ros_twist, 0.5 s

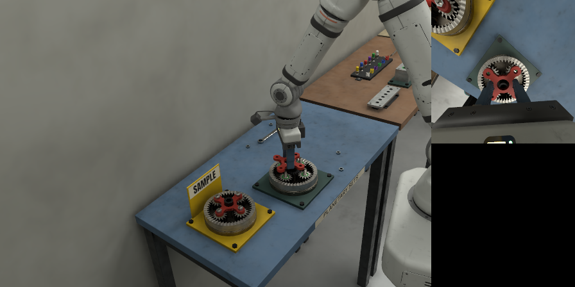R 467 -75 89, -1 0 -100, 51 -86 0, 42. Base. Camera 143 881 814, 42 -73 -54, -89 -44 -11

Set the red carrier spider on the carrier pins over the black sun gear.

twist: {linear: {x: -0.011, y: -0.005, z: -0.002}, angular: {x: 0.00, y: 0.00, z: 0.00}}
gripper: {position: 0.038}
cmd_vel: {linear: {x: 0.000, y: 0.000}, angular: {z: 0.000}}
